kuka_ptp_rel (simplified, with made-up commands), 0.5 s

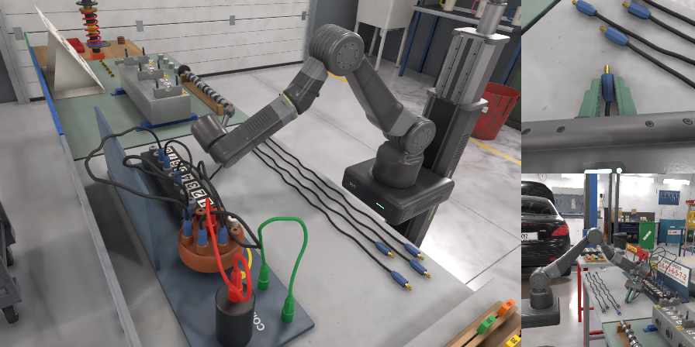R joints 8 58 64 -34 94 -40, 561 -249 17, -56 -49 -67, -65 76 0, 18. Torso joints 337. Base. Camera 1021 575 590, -47 -68 -57, -84 53 6

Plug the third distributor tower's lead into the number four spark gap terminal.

PTP_REL {A1 1.08, A2 -3.72, A3 -1.34, A4 5.20, A5 -0.52, A6 -1.40}
GRIP(0.4)
